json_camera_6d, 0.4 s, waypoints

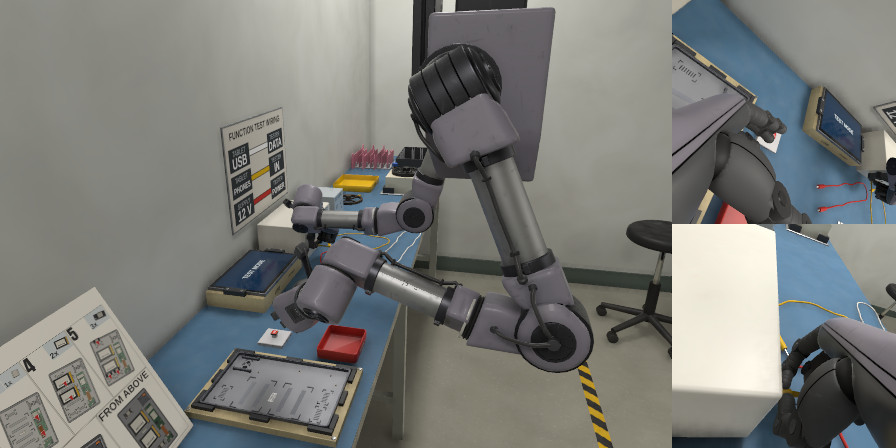R -62 73 1521, -19 88 44, 62 -24 75, 0, tips 13 38 108, 21 54 109, 5 45 63, -12 43 56, -28 40 51. L -61 129 955, 24 -12 96, 80 -53 -27, 96, tips 15 12 123, 26 -105 124, 5 -106 125, -16 -106 122, -40 -102 103. Base. Camera 1440, -3 -94 -35
{"right": {"position": [-0.062, 0.073, 1.521], "rotation": [-0.762, -0.413, 0.499, 0.620, -0.241, 0.747], "gripper": 0.000, "thumb": [0.013, 0.038, 0.108], "index": [0.021, 0.054, 0.109], "middle": [0.005, 0.045, 0.063], "ring": [-0.012, 0.043, 0.056], "little": [-0.028, 0.040, 0.051]}, "left": {"position": [-0.061, 0.129, 0.955], "rotation": [-0.546, -0.837, 0.026, 0.804, -0.532, -0.266], "gripper": 0.096, "thumb": [0.015, 0.012, 0.123], "index": [0.026, -0.105, 0.124], "middle": [0.005, -0.106, 0.125], "ring": [-0.016, -0.106, 0.122], "little": [-0.040, -0.102, 0.103]}, "base": [0.000, 0.000, 0.000]}

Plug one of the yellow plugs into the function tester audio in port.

{"right": {"position": [-0.073, 0.070, 1.523], "rotation": [-0.764, -0.416, 0.494, 0.616, -0.240, 0.750], "gripper": 0.000, "thumb": [0.020, 0.056, 0.097], "index": [0.020, 0.035, 0.095], "middle": [0.005, 0.045, 0.063], "ring": [-0.012, 0.043, 0.056], "little": [-0.028, 0.040, 0.051]}, "left": {"position": [-0.064, 0.128, 0.955], "rotation": [-0.544, -0.838, 0.025, 0.805, -0.531, -0.266], "gripper": 0.096, "thumb": [0.015, 0.012, 0.123], "index": [0.026, -0.105, 0.124], "middle": [0.005, -0.106, 0.125], "ring": [-0.016, -0.106, 0.122], "little": [-0.040, -0.102, 0.103]}, "base": [0.000, 0.000, 0.000]}
